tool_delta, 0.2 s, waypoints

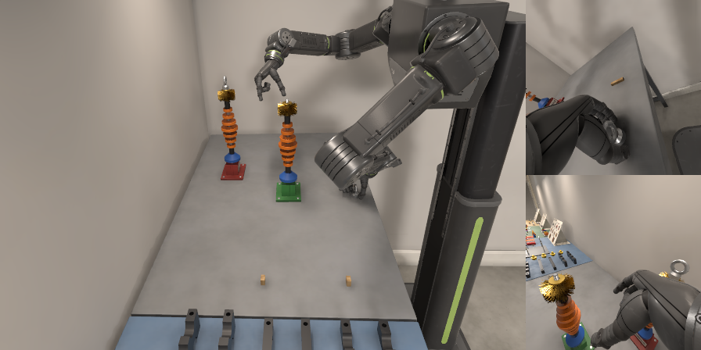R 12 363 1151, 26 82 -51, -89 0 -45, 47, tips 13 -1 105, 12 79 106, 6 36 62, -8 34 55, -18 33 50. L 266 649 1012, -1 100 0, 45 1 -90, 39, tips 13 -14 104, 17 -66 105, 4 -64 105, -10 -66 102, -23 -70 93. Base. Camera 663, -2 49 87, 100 4 0

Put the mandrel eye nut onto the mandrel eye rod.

R500500500500500500501t500500500i500500500m500500499r500500500l500500500 L500500500500500500492t500496500i500505500m500505500r500505500l499494498 B500500500
